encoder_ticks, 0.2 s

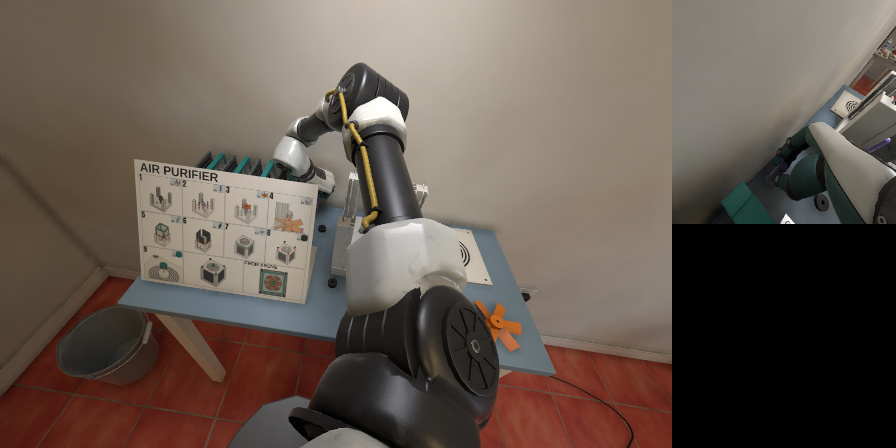R joints -52 122 61 -81 58 -38, 389 -685 78, 25 -21 -94, -76 -65 -6, 7, tips 16 34 124, 24 53 125, 6 58 126, -9 41 58, -21 41 53. Torso joints 269. Base. Head -64 42. Camera 76 -81 610, 26 -66 -70, -89 -44 9
1460,3431,2740,1122,2709,1619,7,16,34,124,24,53,125,6,58,126,-9,41,58,-21,41,53,269,0,0,2048,1321,2526

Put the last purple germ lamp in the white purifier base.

1498,3422,2754,1102,2737,1618,0,16,42,122,23,50,124,6,53,124,-10,42,56,-21,42,52,269,0,0,2048,1323,2526
